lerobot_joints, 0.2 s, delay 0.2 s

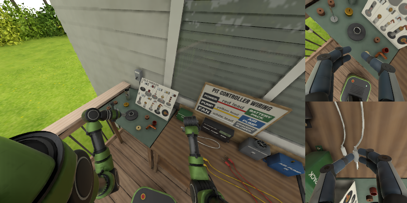R joints -13 14 95 -21 -71 -146, 618 -131 65, 7 2 -100, -94 33 -6, 8, tips 0 -13 144, 12 12 146, -12 12 146. L joints 37 4 132 58 -105 92, 498 370 233, 57 8 -82, 30 -95 12, 23, tips 0 20 145, 12 -20 147, -12 -20 147. Torso joints 679. Base. Head 15 44. Camera 113 23 829, 69 19 -70, 26 -97 0
{"right_j1.pos": -13.4, "right_j2.pos": 14.5, "right_j3.pos": 94.8, "right_j4.pos": -21.5, "right_j5.pos": -71.2, "right_j6.pos": -146.4, "right_grip.pos": 6, "right_thumb_x.pos": 0.0, "right_thumb_y.pos": -12.8, "right_thumb_z.pos": 143.8, "right_index_x.pos": 11.5, "right_index_y.pos": 12.2, "right_index_z.pos": 145.7, "right_middle_x.pos": -11.5, "right_middle_y.pos": 12.3, "right_middle_z.pos": 145.5, "left_j1.pos": 36.5, "left_j2.pos": 3.9, "left_j3.pos": 131.6, "left_j4.pos": 57.6, "left_j5.pos": -105.1, "left_j6.pos": 92.3, "left_grip.pos": 18, "left_thumb_x.pos": 0.0, "left_thumb_y.pos": 20.5, "left_thumb_z.pos": 145.1, "left_index_x.pos": 11.5, "left_index_y.pos": -19.8, "left_index_z.pos": 146.6, "left_middle_x.pos": -11.5, "left_middle_y.pos": -19.8, "left_middle_z.pos": 146.6, "t1.pos": 678.9, "forward.pos": 0.0, "left.pos": 0.0, "turn_left.pos": 0.0, "pan.pos": 15.1, "tilt.pos": 44.1}

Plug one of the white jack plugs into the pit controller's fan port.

{"right_j1.pos": -11.7, "right_j2.pos": 7.3, "right_j3.pos": 104.4, "right_j4.pos": -31.3, "right_j5.pos": -71.2, "right_j6.pos": -128.4, "right_grip.pos": 0, "right_thumb_x.pos": 0.0, "right_thumb_y.pos": -1.4, "right_thumb_z.pos": 139.0, "right_index_x.pos": 11.5, "right_index_y.pos": 1.7, "right_index_z.pos": 141.7, "right_middle_x.pos": -11.5, "right_middle_y.pos": 1.9, "right_middle_z.pos": 141.6, "left_j1.pos": 36.5, "left_j2.pos": 4.0, "left_j3.pos": 131.6, "left_j4.pos": 57.6, "left_j5.pos": -105.1, "left_j6.pos": 92.3, "left_grip.pos": 18, "left_thumb_x.pos": 0.0, "left_thumb_y.pos": 20.7, "left_thumb_z.pos": 145.2, "left_index_x.pos": 11.5, "left_index_y.pos": -20.0, "left_index_z.pos": 146.1, "left_middle_x.pos": -11.5, "left_middle_y.pos": -20.0, "left_middle_z.pos": 146.1, "t1.pos": 679.0, "forward.pos": 0.0, "left.pos": 0.0, "turn_left.pos": 0.0, "pan.pos": 15.1, "tilt.pos": 44.1}
